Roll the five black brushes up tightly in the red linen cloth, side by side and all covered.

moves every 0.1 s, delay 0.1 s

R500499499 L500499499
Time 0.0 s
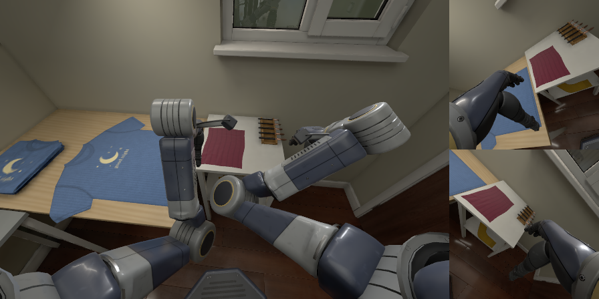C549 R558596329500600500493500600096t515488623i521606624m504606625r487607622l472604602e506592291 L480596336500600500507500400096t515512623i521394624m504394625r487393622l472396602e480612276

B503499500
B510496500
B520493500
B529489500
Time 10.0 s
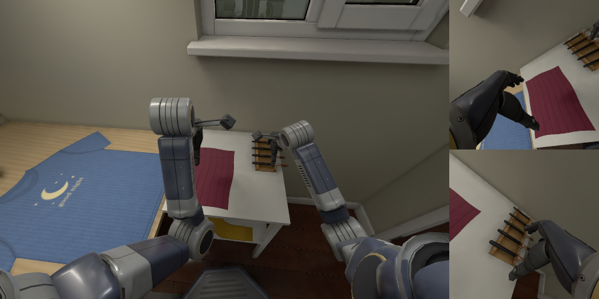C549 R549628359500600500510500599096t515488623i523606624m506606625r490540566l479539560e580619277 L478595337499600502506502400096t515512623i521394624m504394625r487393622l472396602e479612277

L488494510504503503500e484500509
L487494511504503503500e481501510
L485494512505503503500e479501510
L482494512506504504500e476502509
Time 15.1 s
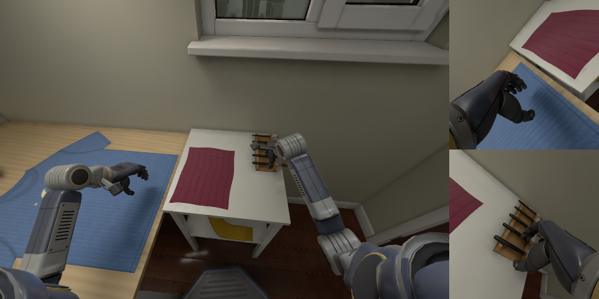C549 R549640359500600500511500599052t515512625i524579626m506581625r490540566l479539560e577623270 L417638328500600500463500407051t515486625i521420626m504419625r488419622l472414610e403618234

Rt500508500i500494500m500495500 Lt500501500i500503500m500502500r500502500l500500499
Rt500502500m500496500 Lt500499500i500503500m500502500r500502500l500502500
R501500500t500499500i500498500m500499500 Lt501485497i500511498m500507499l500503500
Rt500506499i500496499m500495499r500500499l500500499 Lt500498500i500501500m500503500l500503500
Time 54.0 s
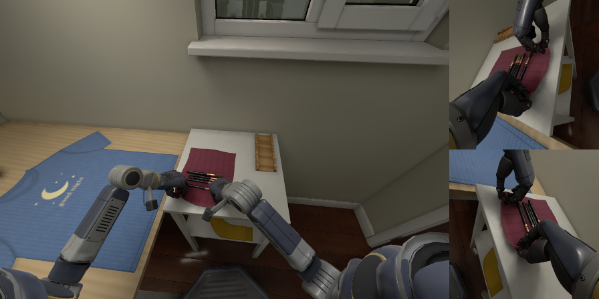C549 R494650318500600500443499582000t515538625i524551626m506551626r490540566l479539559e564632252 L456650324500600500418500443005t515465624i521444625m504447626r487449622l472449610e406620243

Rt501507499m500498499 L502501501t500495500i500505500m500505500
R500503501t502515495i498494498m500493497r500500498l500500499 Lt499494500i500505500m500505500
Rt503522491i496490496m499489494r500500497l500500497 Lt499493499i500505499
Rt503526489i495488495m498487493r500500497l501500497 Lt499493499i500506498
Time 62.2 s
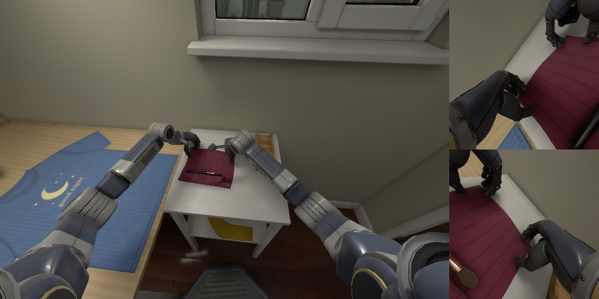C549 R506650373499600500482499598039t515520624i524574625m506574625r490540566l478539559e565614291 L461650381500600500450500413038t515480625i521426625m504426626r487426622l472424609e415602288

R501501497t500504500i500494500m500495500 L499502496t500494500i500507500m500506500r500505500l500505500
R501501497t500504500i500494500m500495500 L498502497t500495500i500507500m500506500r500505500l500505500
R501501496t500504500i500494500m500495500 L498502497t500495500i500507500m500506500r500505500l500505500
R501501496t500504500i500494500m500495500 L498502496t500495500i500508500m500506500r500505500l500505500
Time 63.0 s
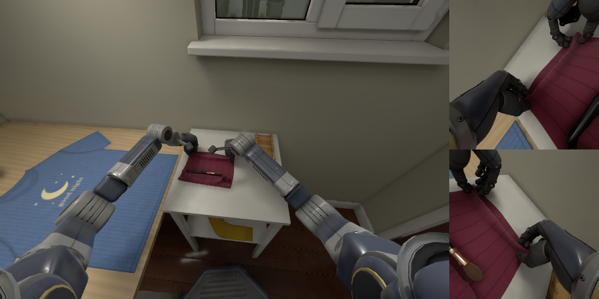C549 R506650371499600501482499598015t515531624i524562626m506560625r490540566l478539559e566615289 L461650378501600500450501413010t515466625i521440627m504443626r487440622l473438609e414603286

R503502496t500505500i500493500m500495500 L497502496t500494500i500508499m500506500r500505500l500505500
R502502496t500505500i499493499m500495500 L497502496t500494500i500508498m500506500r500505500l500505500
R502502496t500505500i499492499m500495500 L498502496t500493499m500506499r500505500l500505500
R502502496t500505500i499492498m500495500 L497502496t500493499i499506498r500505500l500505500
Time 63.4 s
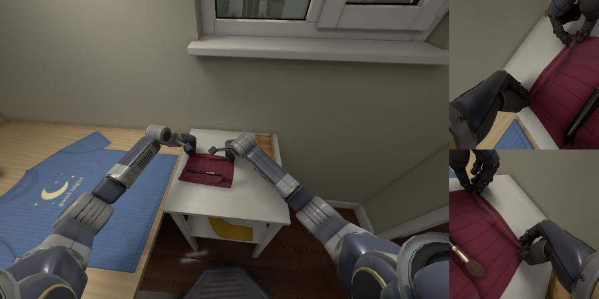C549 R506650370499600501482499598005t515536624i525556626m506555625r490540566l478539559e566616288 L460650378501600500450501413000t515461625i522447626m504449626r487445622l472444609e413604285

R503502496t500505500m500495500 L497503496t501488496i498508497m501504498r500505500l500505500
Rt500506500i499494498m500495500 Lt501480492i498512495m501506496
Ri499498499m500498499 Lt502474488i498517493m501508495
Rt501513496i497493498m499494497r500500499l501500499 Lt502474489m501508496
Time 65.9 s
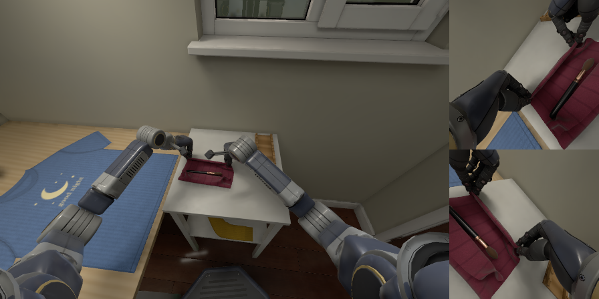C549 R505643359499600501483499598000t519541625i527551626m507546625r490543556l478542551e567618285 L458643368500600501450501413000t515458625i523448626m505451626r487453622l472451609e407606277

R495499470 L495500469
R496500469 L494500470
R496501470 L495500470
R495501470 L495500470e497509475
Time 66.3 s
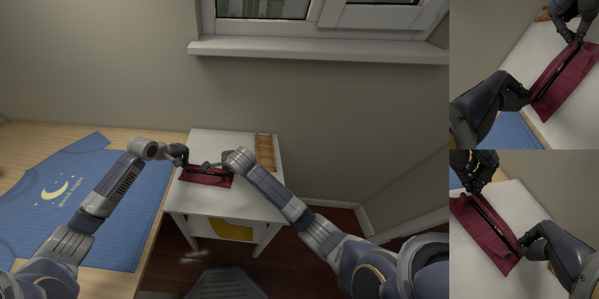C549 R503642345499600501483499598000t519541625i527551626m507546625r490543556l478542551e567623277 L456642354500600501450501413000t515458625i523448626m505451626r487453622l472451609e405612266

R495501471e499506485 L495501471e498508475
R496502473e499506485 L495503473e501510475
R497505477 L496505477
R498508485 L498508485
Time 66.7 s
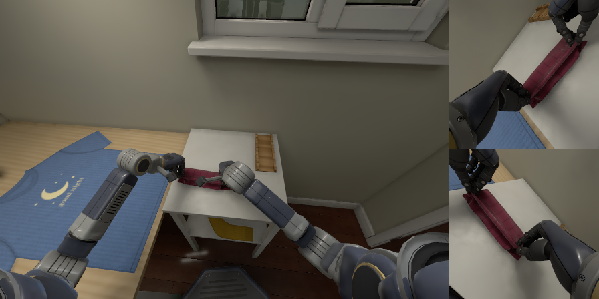C549 R500643333499600501483499598000t519541625i527551626m507546625r490543556l478542551e566627270 L453644341500600501450501413000t515458625i523448626m505451626r487453622l472451609e405617254

R500511493 L499510493
R501514498 L500513498
R500513499 L500512499
R500507498 L500507499
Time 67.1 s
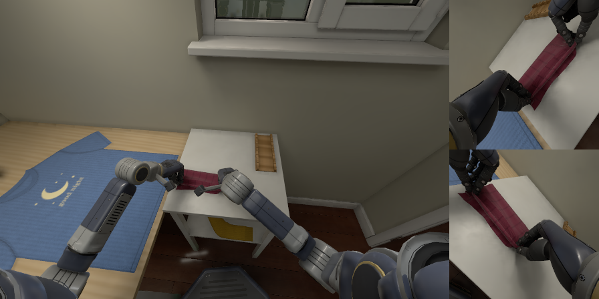C549 R500647329500600500483499598000t519541625i527551626m507546625r490543556l478542551e565629263 L453647337500600500450500413000t515458625i523448626m505451626r487453622l472451609e407620249

hold
hold
hold
hold
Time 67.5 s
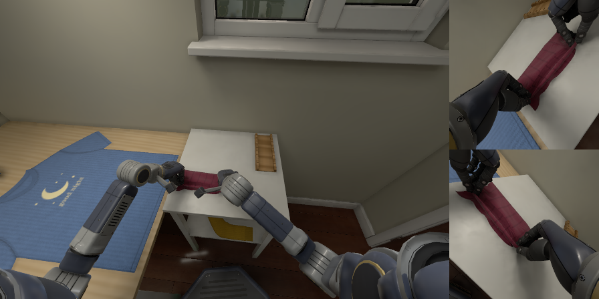C549 R499649329499600501483499598000t519541625i527551626m507546625r490543556l478542551e564630262 L453650337500600501450501413000t515458625i523448626m505451626r487453622l472451609e408621248

R502493502 L500493501
R503484505 L500484505
R503478511 L501478512
R504477517 L502477517
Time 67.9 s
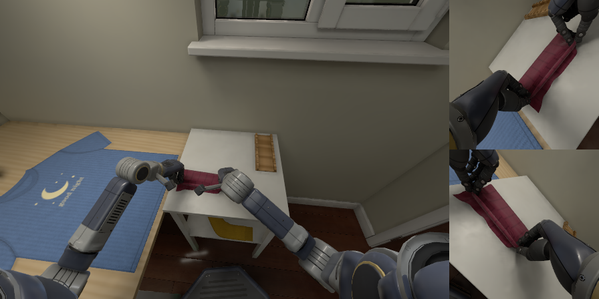C549 R500646330500600500482500598000t519541625i527551626m507547625r490543556l478542551e565629265 L453646338500600500450500413000t515458625i523448626m505451626r487453622l472451609e407619250

R505478522 L504478522
R506480526e505484531 L505480526e493480533
R507484530 L505484530e496479534
R508489533 L506489533e501481533
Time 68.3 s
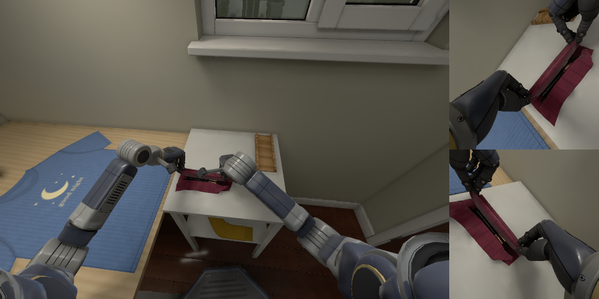C549 R501637339500600500482500598000t519541625i527551626m507547625r490543556l478542551e566623278 L454637348500600500450500413000t515458625i523448626m505451626r487453622l472451609e403612263

R507497533 L506496533
R507504531 L506502531
R506509529 L505509529
R506513527 L505514527
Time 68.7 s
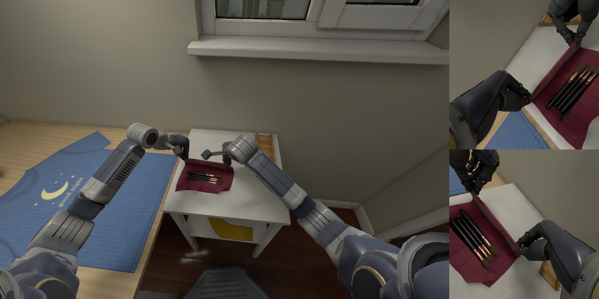C549 R504636354500600500482500598000t519541625i527551626m507547625r490543556l478542551e567618286 L457636362500600500450500413000t515458625i523448626m505451626r487453622l472451609e405605276

R506517522 L504517523
R505518518 L503517519
R504519515 L502518514
R503519512 L502519511
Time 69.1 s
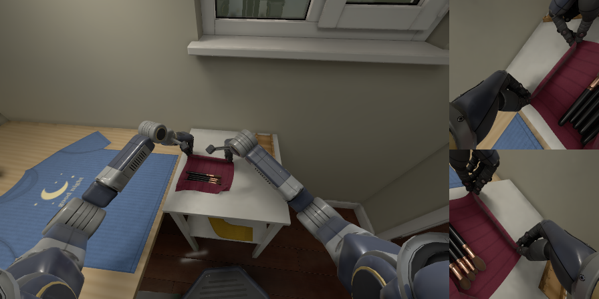C549 R506643364500600500482500598000t519541625i527551626m507547625r490543556l478542551e567616288 L459643372500600500450500413000t515458625i523448626m505451626r487453622l472451609e410604282

R502516506 L501516507
R501511502 L500511503
R501506500 L500506500
hold
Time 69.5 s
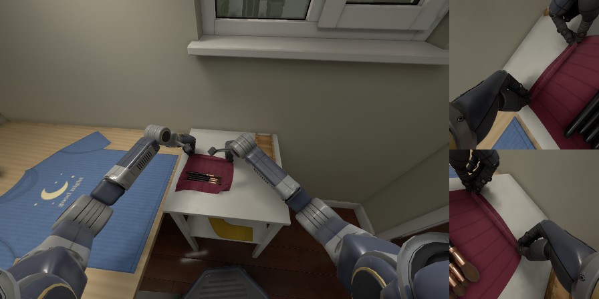C549 R506649367500600500483500598000t519541625i527551626m507547625r490543556l478542551e566617287 L459649376500600500450500413000t515458625i523448626m505451626r487453622l472451609e413604283

hold
hold
R501501500t498521491i494489495m498493495r500499501l500500501 L500501500t502480491i496513494m500504497r500498500l500498500
R501501501t497507496i496499499m499505498r500497503l501499503 L501501501t501494496i498500499m499495499r500492500l499492501
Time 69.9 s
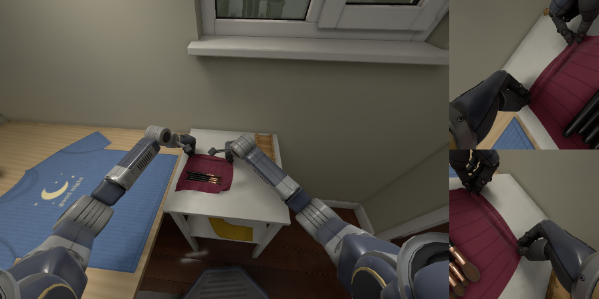C549 R506650368499600500482499598000t519541625i527551626m507547625r490543556l478542551e566617287 L459650376500600500450500413000t515458625i523448626m505451626r487453622l472451609e413605284

R501501502t496490499i497511500m500516500r500497505l501498507 L501501502t500510499i499489500m499488500r499482500l499482501
R500501503t496483500i498514499m500520501r500498509l500498505 L501501502t501516500i499488499m500485500r500479501l500482500
R500501503t497481500i499517499m500519501 L501501502t501517500i499482499m500486500r500487500l501489499
R500501502t499490500i498514499m500509500r500501503l500500502 L502501502t500509500i499484498m500491500l501494499
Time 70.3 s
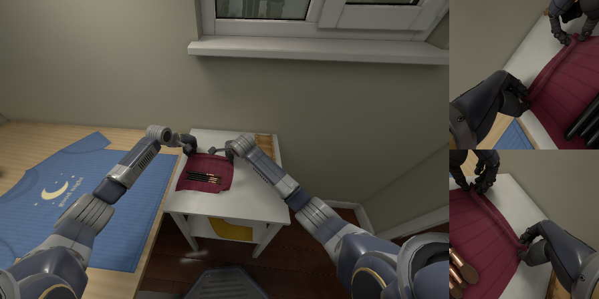C549 R506650369500600500483500598011t516534624i524559625m506560625r490540562l479540557e566616288 L460650377500600500450500413010t515466624i521442626m504441625r487436622l471435610e414604285

R500500502t500495500i498509499m500502500r500501501 L502501501t500504500i500488498
R499500502 L503500501i500493499
R499500502t500502500i500503500m500501500l501500501 L503500501t500499500i501496501r500502500l500502500
R500500502t501511498i501497500m500498499r500500499l501500500 L502500502t500490498i500503501m500502499
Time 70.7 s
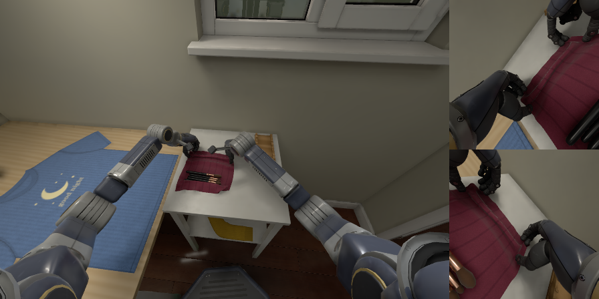C549 R506650370500600500482500598033t515523624i522574624m506568625r490541566l478539558e565616289 L461650378500600500450500413032t515476624i520425624m504432625r487431622l472430609e414604286

R500500502t501519496i500492500m500494498r500500497l500500498 Lt501482496i500509500m500504499
Rt502521494i500490499m500491497l500500497 L501499500t502479495i500512499m500505499
R500494499r500500497 L501494500t502486496i500508499r500501500e498495503
R500487497t500504500m500498500r500500497l501501498e503495505 L501487498t500496500m500503500r500503500l501502500
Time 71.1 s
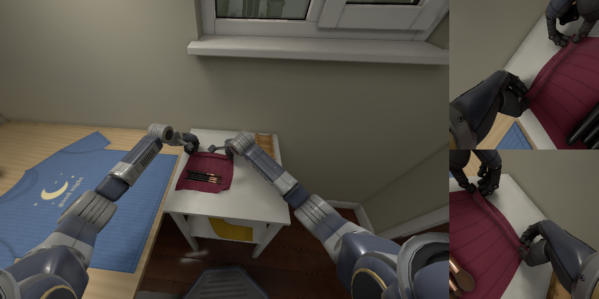C549 R506650371500600500482500598009t516541621i523567624m506563623r490541563l479539557e565615289 L461650379500600500450500413011t516460621i521433624m504435624r487433622l472432609e415603286

R498478492501499500500t499496503i500500501m500501502l501501498 L499478490501501499500t498520505i500496501m500495501r500498500l501497500
R495475483502497501500t499492503i500502501m500502502r499500497l500501498 L498475481501503498500i500496502
R492482475504492502500t499481504i501504502m500507502r500500505l500499505 L496482472503508497500m500495501l500497500
R489492469507487503500t499483503 L496491466505513494500
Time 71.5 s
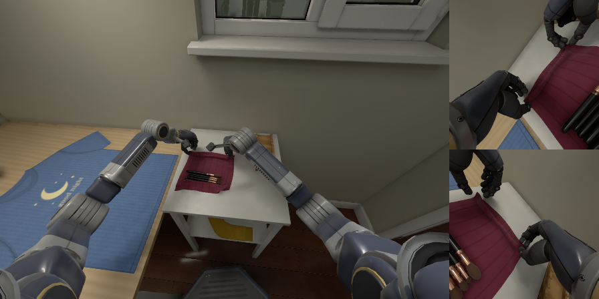C549 R504641366498600503479497598009t516540622i523566624m506562624r490541560l479541554e566615289 L460641374502600502447503415024t515472624i521432625m504432625r487432622l473430609e411602284

R487497466508485504500m500505501r500500505 L496497462506515493500
R487498466508485505500 L495499461506515493500e490519463
R487499466508485505500e506517465 L496499461506515493500e493517464
R487499466509485505500e503515463 L496499462506515493500
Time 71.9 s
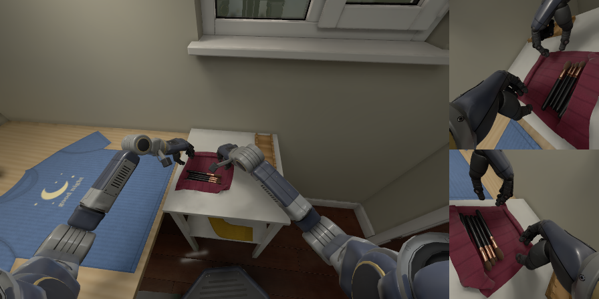C549 R499639352490599514458483589028t515525624i524568626m506568625r490540566l479539560e569623277 L459640358513599510431517430028t515475624i521432626m504432625r487432622l473429609e406611268

R487499466509485504500 L496499462506515493500
R488500466508485504500 L496500462506515493500
R488501467507485505500 L496501463506515493500
R490504471507486504500 L496503467505515493500
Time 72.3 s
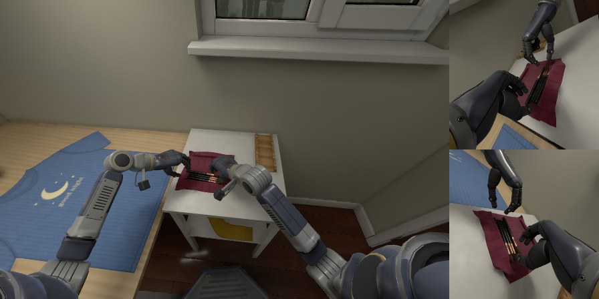C549 R492639338479595523441469574028t515525624i524568626m506568625r490540566l479539560e569630258 L457639342527595516419531449028t515475624i521432626m504432625r487431622l473429609e407619252

R493509480505491502500 L497509478503510495500
R496512490503496501500 L499514488501504498500
R498509496 L500510495
R500503498500500500500
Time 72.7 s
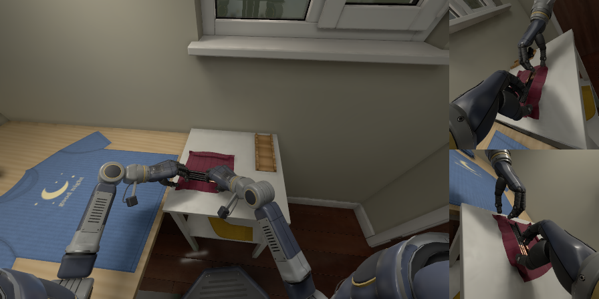C549 R489642332473592527434462565028t515525624i524568626m506568625r490540566l479539560e552633237 L457642334534592517416538461028t515475624i521432626m504432625r487431622l473429609e411623244

hold
L501500499
hold
hold
R502500499
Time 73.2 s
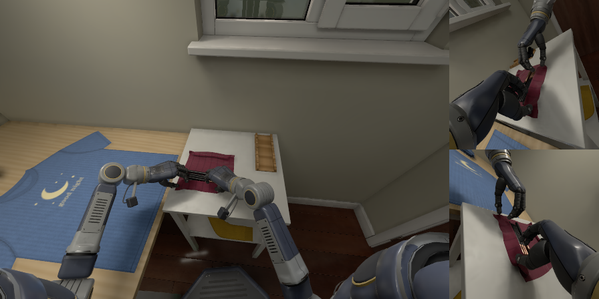C549 R489643331473592527434462565028t515525624i524568626m506568625r490540566l479539560e549633235 L456643333534593516416538461028t515475624i521432626m504432625r487431622l473429609e412624244

hold
hold
hold
R500506499 L500506499
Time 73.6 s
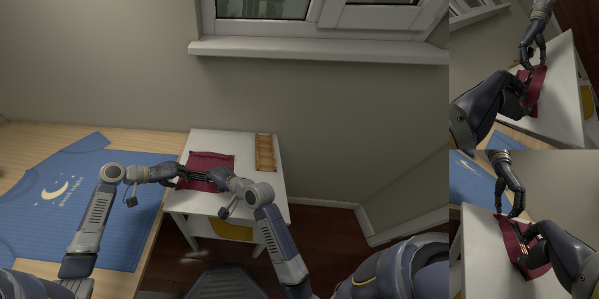C549 R489643331473593527434462565028t515525624i524568626m506568625r490540566l479539560e549632235 L456643333534593516416538461028t515475624i521432626m504432625r487431622l473429609e412624244

R498513498 L500513499
R498513497499500500500 L500512499
R500508497 L500508499e498499500
R500504495 L500504495e499499497
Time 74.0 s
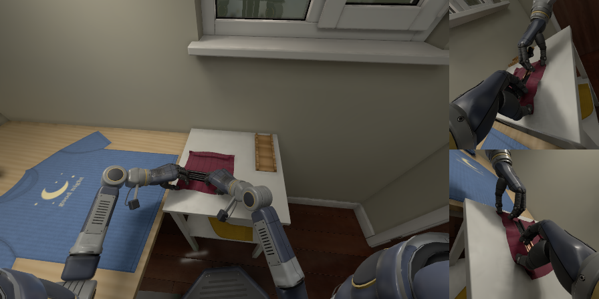C549 R489648331473593526434463566028t515526624i524568626m506568625r490540566l479539560e545632232 L456648333534593516416538461028t515474624i521432626m504432625r487431622l473429609e413624243

R499502490 L499502491499500501500e503502494
R498502485498500498500e481494484 L499501488498500503500
R496502482496500495500t501497501e485495488 L499501486497500505500t501504501
R495502482493500493500t501495501e493498497 L499502485496500509500
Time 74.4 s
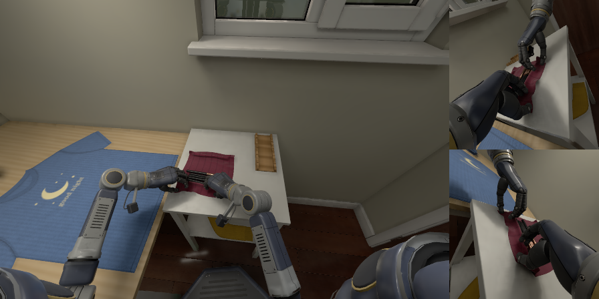C549 R488648327474593525434464566025t514529623i524568626m506568625r490540566l479539560e539630227 L455648331532593515416536460025t514472624i521432626m504432625r487431622l473429609e414625241

R495503483491499491500e499501506 L500502486495500511500t501505501
R497503486490500490500t501494501 L501503488494501512500t501506502
R498504489490500490500t501493501 L501503490494501513500
R498504494490500490500t501493502 L502503494494500513500t502507502
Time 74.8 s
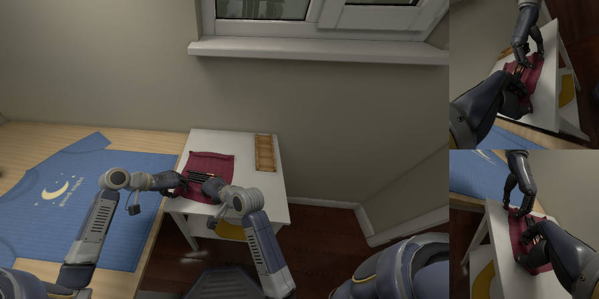C549 R486649320488599512430483569025t515528624i524568626m506568625r490540566l479539560e537630229 L454649324515599507411517458025t514472624i521432626m504432625r487431622l473429609e412624240

R498504498491500491500 L502503498495500511500t502507501
R499503501495500495500t502493502 L501503499497500506500
Rt502493501
hold
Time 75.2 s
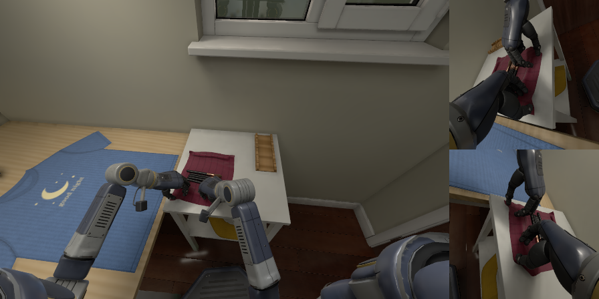C549 R486650319498600502429497570028t515525625i524568626m506568625r490540566l479539560e527628233 L455650323503600502409503458028t515475625i521432626m504432625r487431622l473429609e409622244

R502502498
hold
hold
R500502500t500504500i500494500m500495500 L501502500t500496500i500505500m500505500r500505500l500505500
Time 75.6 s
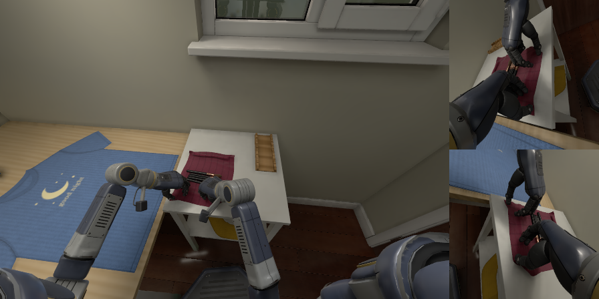C549 R486650319498600502429497570030t516524625i524568626m506568625r490540566l479539560e527628233 L455650323503600502409503458029t515476625i521432626m504432625r487431622l473429609e408622244

R500502501t500506500 L502502500t500495500
R499502501i500494500m500495500 L503502500t500494500i500506500m500505500r500506500l500505500
R499502502t500507499i500494499m500495500 L504502501t500494500i500506500m500505500r500506500l500505500
R499502502t500506499i500494499m500495500 L504502501t500494500i500506500m500505500r500506500l500505500
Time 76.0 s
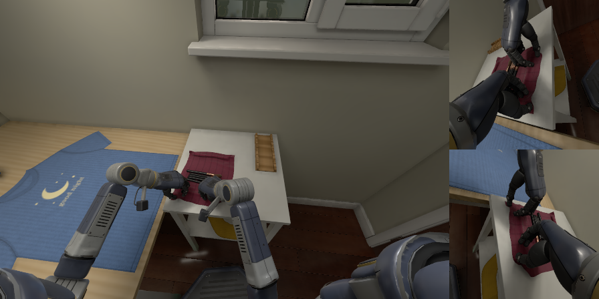C549 R485650319498600502429497570019t515528625i524562626m506563625r490540566l479539560e526628233 L455650324503600501409503458019t515472625i521438626m504437625r487437622l472435609e408622245

R499502502t500505500i500494500m500495500 L504502501500500500500t500494500i500506500m500505500r500506500l500505500
R499502501t500504500m500495500 Lt500494500i500506500m500505500r500506500l500505500
R499502501t500504500i500495500m500495500 L503502500t500494500i500506500m500505500r500506500l500505500
R499502502t500505500i500494500m500495500 L504502501t500494499i500507499m500505500r500506500l500505500
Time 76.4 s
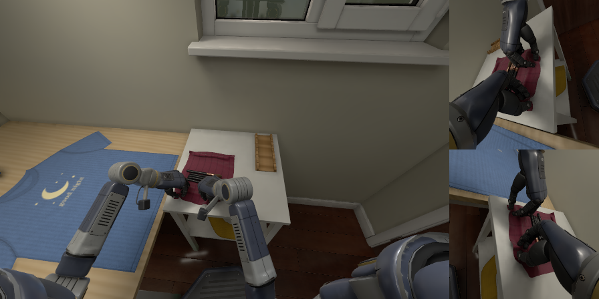C549 R484650320498600502429497570008t515533624i524555626m506556625r490540566l479539560e524627234 L456650324502600501409503458006t515465625i521445626m504443625r487445622l472442609e408621246

R499502502t500505500i500494500m500495500 L504502501t500494500i500507499m500505500r500506500l500505500
R499502502t500505500i499494499m500495500 L503502501t500494500m500505500r500505500l500506500
Rt500505500m500495500 L503502501t500498500m500506500l500506500
R500502501t500506500m500495500 Lt501492497i500504498m500502499
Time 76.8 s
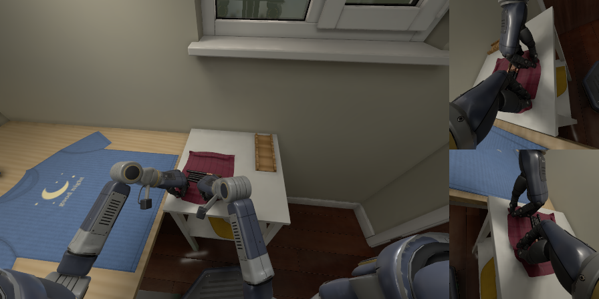C549 R484650321498600502429497570000t515537625i524549625m506551626r490540566l479539560e523627234 L458650325502600501409503458000t514463626i521450626m504449626r487452622l472448610e409621247

Rt501506498i499497499m500497498 Lt502483494i499509497m501503498
Rt502516495i498493497m499493496r500500498l500500498 Lt503474491i498512495m501504497
Rt503524491i497490496m499489494r500500497 Lt504472489i498513494
Rt503526490i496489495m498488494l501500497 Lm500504498
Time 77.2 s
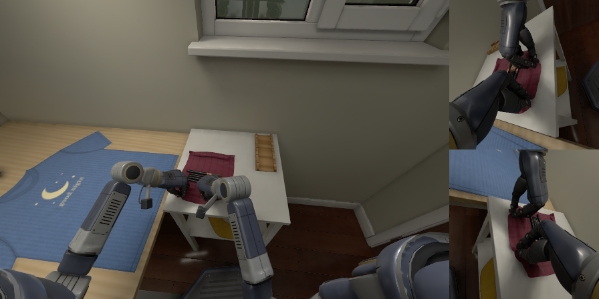C549 R483650321498600502429497570000t514538625i524548625m507549626r490540565l479539559e523626234 L458650325502600501409503458000t512460625i520450626m505453624r487453622l472451609e409621247

Rr500500497
Rr500500497l501501497
Rr500500497 Lt506476490
Ri497488495r500500497l500500498 L501501500
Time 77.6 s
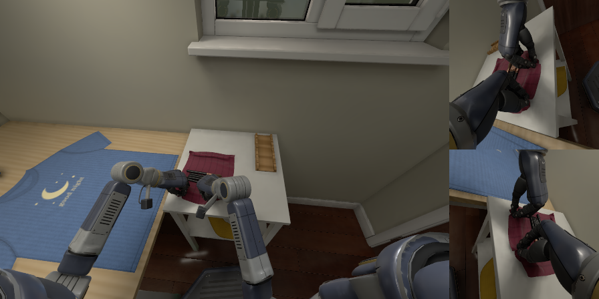C549 R483650321498600502429497570000t515538625i523548625m508549626r490540561l479540555e523626234 L458650325502600501409503458000t511460625i518449626m504452624r487453622l472451609e409621247

R503496504r500500497l500500498 L501496504
R505489509l500500498 L502489510
R506485512i494491496r500501498l500501498 L503485514
R506485513 L503484515500500500500
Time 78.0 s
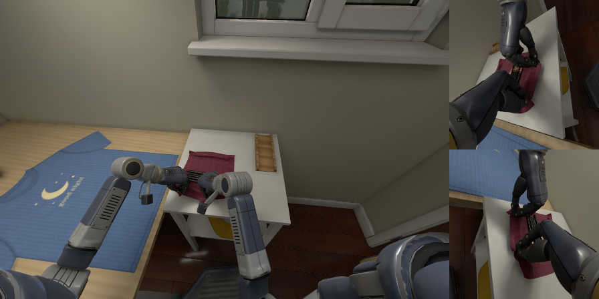C549 R485647324498600502429497570000t515538625i526546624m508549626r491540558l479540553e520625236 L458647328502600501409503458000t511460625i518449626m504452625r487453622l472451609e407620249

R506488516l500501499 L503487516
R506492518i496489495r499501499l500501499e476486516 L504491518
R506496521e473482516 L504496520
R505499522r499501499e476482518 L504499521
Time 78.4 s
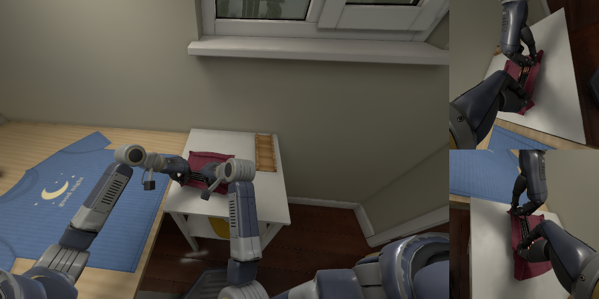C549 R486642330498600502429497570000t514538625i522548625m508549626r490541557l478541551e511621242 L459643335502600501409503458000t511460625i518449626m504452625r487453622l472451609e405615259

R505500519r500502499e481484517 L505500520
R505499518501501500500e476478515 L505499516
R505499516e459455514 L504499514
R502500508500500500500e463454510 L503501516
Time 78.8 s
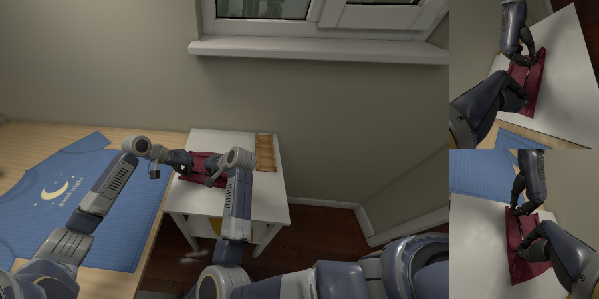C549 R489642341498600502430497571000t514538625i519549625m508548626r490543556l478542551e500612249 L461642344502600501409503458000t511460625i518449626m504452625r487453622l472451609e405612267

Re484478504 L503502518
L504501513
hold
R501499498
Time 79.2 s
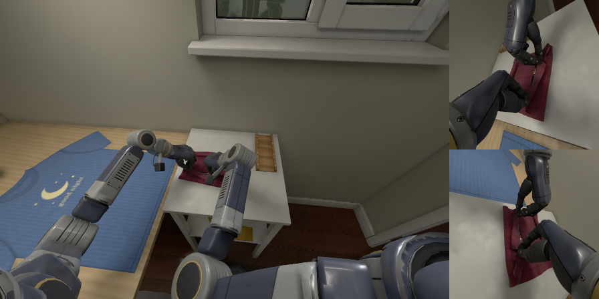C549 R489643342498600502429497571000t514538625i519549625m508548626r490543556l478542551e491600251 L462643351503600501409503458000t511460625i518449626m504452625r487453622l472451609e407609273

hold
hold
hold
L501500499
L501501499
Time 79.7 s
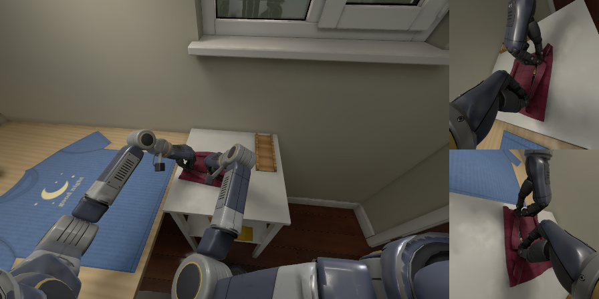C549 R489642342498600502429497571000t514538625i519549625m508548626r490543556l478542551e491600251 L462643351503600501409503458000t511460625i518449626m504452625r487453622l472451609e407609273

hold
hold
R502500502503504502500e505508495 L500499499503497496500
R503500505507509505500e510516488 L499498500505494492500
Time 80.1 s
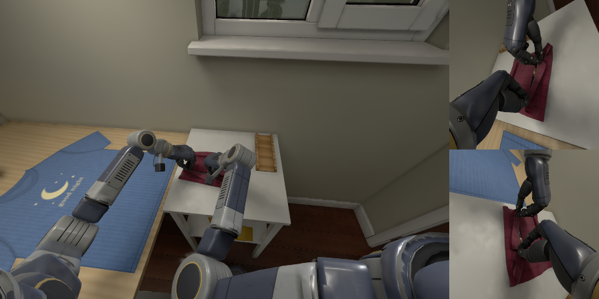C549 R489643342498600502429497571000t514538625i519549625m508548626r490543556l478542551e491600251 L462643351503600501409503458000t511460625i518449626m504452625r487453622l472451609e407609273

R504499506509510507500e509514485 L499498499506493490500
R504499505508510507500e506508486 L499499499506494490500
R503500505508511506500 L499500500505494490500
R503502505508510506500 L499501500505494491500
